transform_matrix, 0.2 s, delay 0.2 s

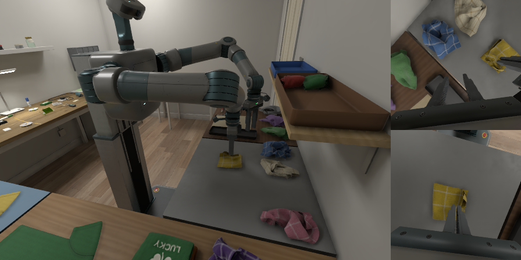R 515 67 808, 0 0 -100, -10 99 0, 5. L 606 234 880, 0 0 -100, -57 -82 0, 45. Camera 591 -769 1377, -27 85 -46, 96 28 -5
right matrix: -0.995 -0.102 -0.001 0.515 -0.102 0.995 -0.002 0.067 0.001 -0.002 -1.000 0.808; gripper: 0.005
left matrix: 0.825 -0.566 -0.004 0.606 -0.566 -0.825 -0.002 0.234 -0.002 0.004 -1.000 0.880; gripper: 0.045

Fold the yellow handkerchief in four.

right matrix: -0.995 -0.103 -0.003 0.516 -0.103 0.995 -0.004 0.061 0.003 -0.003 -1.000 0.779; gripper: 0.007
left matrix: 0.825 -0.566 -0.004 0.606 -0.566 -0.825 -0.002 0.234 -0.003 0.004 -1.000 0.880
